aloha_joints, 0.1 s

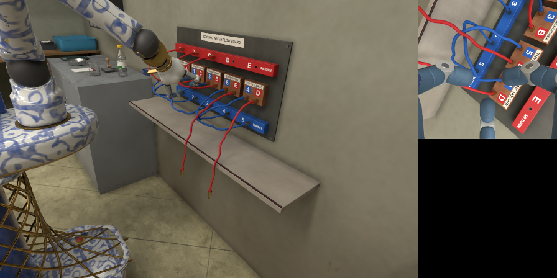R joints 104 36 70 121 31 26 -80, 491 -201 1071, 71 31 -63, 66 1 75, 36, tips 0 -26 132, 23 13 132, -23 13 132. Torso joints 575. Base. Camera 12 -936 1314, 56 69 -46, 79 -61 4
[1.815, 0.630, 1.222, 2.117, 0.539, 0.450, -1.392, 0.25, 0.000, -0.026, 0.132, 0.023, 0.013, 0.132, -0.023, 0.013, 0.132, 0.575, 0.000, 0.000, 0.000]

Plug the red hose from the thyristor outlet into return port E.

[1.726, 0.722, 1.110, 2.116, 0.430, 0.409, -1.469, 0.25, 0.000, -0.026, 0.132, 0.023, 0.013, 0.132, -0.023, 0.013, 0.132, 0.575, 0.000, 0.000, 0.000]
